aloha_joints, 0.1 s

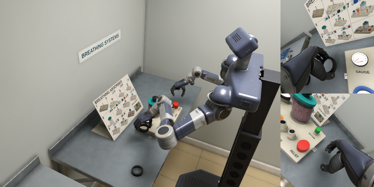R joints 96 45 -94 118 46 -70 3, 413 -279 929, 0 1 -100, 97 25 0, 50, tips 15 14 124, 24 79 125, 7 80 125, -9 40 66, -21 39 59. L joints 46 71 -100 107 31 -88 93, 491 189 934, 0 0 -100, -89 -45 0, 60, tips 16 -8 125, 21 -82 126, 4 -84 125, -13 -78 121, -28 -78 109. Torso joints 628. Base. Camera 51 1197 1928, 35 -75 -56, -90 -44 3
[0.801, 1.234, -1.749, 1.871, 0.544, -1.528, 1.619, 0.62, 0.016, -0.008, 0.125, 0.021, -0.082, 0.126, 0.004, -0.084, 0.125, -0.013, -0.078, 0.121, -0.028, -0.078, 0.109, 1.676, 0.785, -1.638, 2.055, 0.808, -1.213, 0.044, 0.52, 0.015, 0.014, 0.124, 0.024, 0.079, 0.125, 0.007, 0.080, 0.125, -0.009, 0.040, 0.066, -0.021, 0.039, 0.059, 0.628, 0.000, 0.000, 0.000]

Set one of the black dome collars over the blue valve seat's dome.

[0.685, 1.213, -1.723, 1.960, 0.552, -1.702, 1.748, 0.46, 0.016, -0.029, 0.123, 0.020, -0.069, 0.124, 0.004, -0.076, 0.124, -0.012, -0.076, 0.121, -0.028, -0.078, 0.109, 1.678, 0.784, -1.640, 2.055, 0.808, -1.212, 0.043, 0.52, 0.015, 0.014, 0.124, 0.024, 0.079, 0.125, 0.007, 0.079, 0.125, -0.010, 0.040, 0.065, -0.021, 0.039, 0.058, 0.628, 0.000, 0.000, 0.000]
